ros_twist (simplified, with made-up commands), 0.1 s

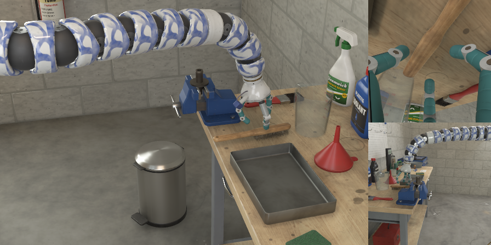R 949 33 970, 21 5 -98, -14 99 2, 66, tips 0 -41 147, 35 20 146, -35 20 146. Camera 441 -1410 1844, 15 85 -50, 98 -19 -2

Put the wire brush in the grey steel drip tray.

twist: {linear: {x: -0.002, y: 0.001, z: -0.058}, angular: {x: 0.00, y: 0.00, z: 0.00}}
gripper: {position: 0.066}
thumb: {thumb_x: 0.000, thumb_y: 0.000, thumb_z: 0.000}
index: {index_x: 0.000, index_y: 0.000, index_z: 0.000}
middle: {middle_x: 0.000, middle_y: 0.000, middle_z: 0.000}
